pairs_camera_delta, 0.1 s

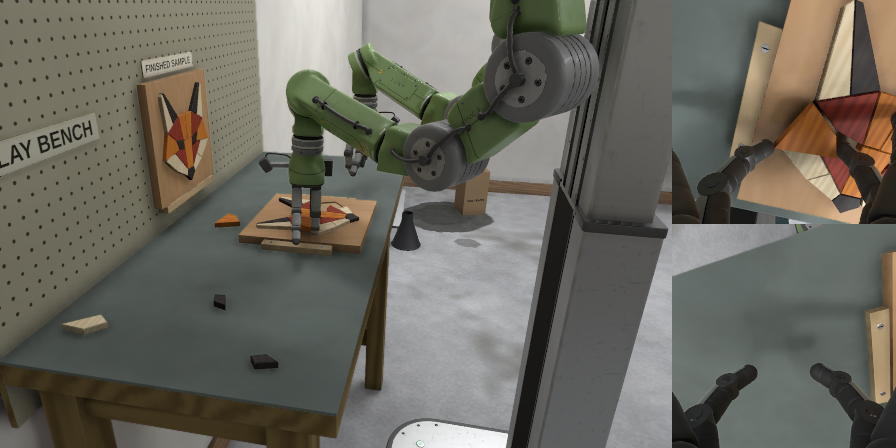R 70 -148 1317, -1 92 40, -44 35 -82, 126, tips 18 -103 129, 18 104 128, -18 31 147, -18 -33 147. L -62 0 1027, -5 92 39, -7 -40 92, 126, tips 18 92 138, 18 -102 130, -18 -16 148, -18 56 147. Base. Camera 449, 0 -92 -39

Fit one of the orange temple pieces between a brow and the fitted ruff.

R: position x=+0 y=+0 z=+0 thumb thumb_x=+0 thumb_y=+0 thumb_z=+0 index index_x=+0 index_y=+0 index_z=+0 middle middle_x=+0 middle_y=+1 middle_z=+0 ring ring_x=+0 ring_y=+0 ring_z=+0 | L: position x=+0 y=+3 z=+3 thumb thumb_x=+0 thumb_y=+0 thumb_z=+0 index index_x=+0 index_y=-2 index_z=-2 middle middle_x=+0 middle_y=+3 middle_z=-1 ring ring_x=+0 ring_y=-5 ring_z=+1 | base forward=+0 left=+0 turn_left=+0.0
